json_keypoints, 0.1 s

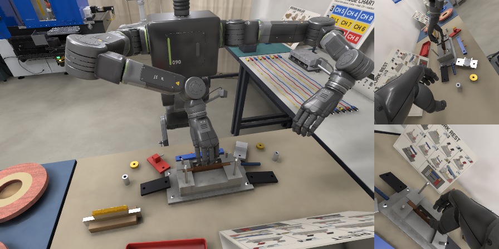R 449 6 128, 0 0 -100, 98 18 0, 26, tips 15 27 124, 21 67 125, 4 67 126, -13 68 122, -28 70 109. L 434 340 187, 0 -1 -100, -34 94 -1, 57, tips 15 -11 125, 21 -83 126, 4 -83 126, -13 -83 122, -28 -85 110. Base. Camera 895 -127 638, -77 11 -63, 17 98 -3
{"right": {"points": [449.1, 5.6, 248.2, 426.8, 1.5, 128.1, 471.9, 9.9, 128.2], "thumb": [14.8, 26.5, 124.1], "index": [20.9, 67.3, 125.2], "middle": [3.9, 67.3, 125.7], "ring": [-12.9, 68.3, 121.7], "little": [-27.9, 69.6, 109.3]}, "left": {"points": [434.1, 341.4, 306.7, 420.3, 376.3, 186.5, 446.8, 304.3, 187.0], "thumb": [14.9, -10.9, 124.6], "index": [21.0, -82.6, 125.7], "middle": [3.8, -82.8, 125.8], "ring": [-12.7, -83.1, 121.8], "little": [-27.6, -84.7, 109.5]}, "base": [0.0, 0.0, 0.000]}

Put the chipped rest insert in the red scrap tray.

{"right": {"points": [449.3, 4.7, 226.1, 426.9, 0.4, 106.1, 471.9, 9.0, 106.1], "thumb": [15.2, 26.1, 123.7], "index": [21.1, 67.5, 124.8], "middle": [3.2, 68.0, 125.0], "ring": [-12.9, 68.2, 121.7]}, "left": {"points": [434.2, 341.1, 306.7, 420.3, 376.0, 186.4, 446.8, 303.9, 187.0], "thumb": [15.1, -10.4, 124.7], "index": [21.0, -82.5, 125.7], "ring": [-12.6, -82.9, 121.8], "little": [-27.5, -84.7, 109.5]}}
